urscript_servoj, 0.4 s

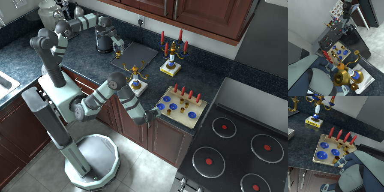R joints 147 18 -61 119 -64 -6 -19, 405 -398 137, 7 41 -91, 99 -17 0, 32, tips 13 9 104, 12 70 105, 5 37 62, -9 34 55. L joints 151 -3 -1 74 -68 -46 -10, 491 28 327, -8 -2 -100, -26 96 0, 22, tips 12 -15 104, 13 -63 105, 6 -38 53, -8 -36 47. Torso joints 767. Base. Camera -92 -903 1212, 40 47 -78, 75 -66 -1
servoj([2.5614, 0.3071, -1.0692, 2.0839, -1.1085, -0.1042, -0.3324]) # right
rq_move(154) # right
set_thumb([0.013, 0.009, 0.104]) # right
set_index([0.012, 0.070, 0.105]) # right
set_middle([0.005, 0.037, 0.062]) # right
set_ring([-0.009, 0.034, 0.055]) # right
servoj([2.6333, -0.0547, -0.0223, 1.2858, -1.1807, -0.7995, -0.1697]) # left
rq_move(185) # left
set_thumb([0.012, -0.015, 0.104]) # left
set_index([0.013, -0.063, 0.105]) # left
set_middle([0.006, -0.038, 0.053]) # left
set_ring([-0.008, -0.036, 0.047]) # left
set_torso([0.767])
set_base([0.000, 0.000, 0.0000])

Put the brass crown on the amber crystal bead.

servoj([2.5605, 0.3076, -1.0678, 2.0820, -1.1079, -0.1040, -0.3309]) # right
set_index([0.013, 0.070, 0.105]) # right
servoj([2.4544, -0.0987, 0.0991, 1.0416, -1.0973, -0.8445, -0.0953]) # left
rq_move(233) # left
set_thumb([0.014, -0.030, 0.101]) # left
set_index([0.014, -0.047, 0.102]) # left
set_ring([-0.008, -0.036, 0.046]) # left
set_base([0.000, 0.000, 0.0003])
